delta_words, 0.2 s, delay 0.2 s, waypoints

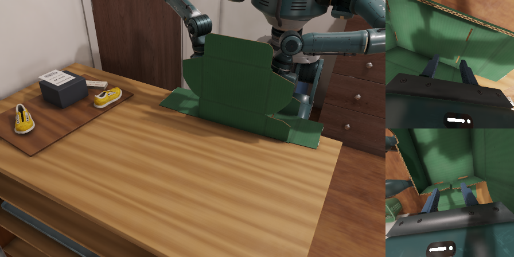R 58 568 1021, 15 98 -9, -44 -1 -90, 52. L 243 576 919, -23 97 -6, 90 19 -38, 51. Base. Camera 653, 1 59 80, 100 -1 0

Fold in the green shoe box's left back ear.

R left 3 down 13 near 2 tipleft 1 close 1 L right 77 up 3 near 45 tipaway 8 ccw 7 tipleft 19 close 42 B500501500
